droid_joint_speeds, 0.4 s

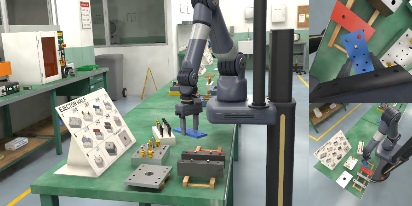R joints -63 42 109 1 29 -78, 222 316 107, -1 -1 -100, 64 77 -1, 56. Torso joints 592. Base. Camera 6 1712 531, 25 -95 -21, -97 -24 -5

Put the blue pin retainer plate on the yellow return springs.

[0.24, 0.10, -0.39, -0.01, 0.30, 0.51, 0.58, 0.000, 0.000, 0.000, 0.000]
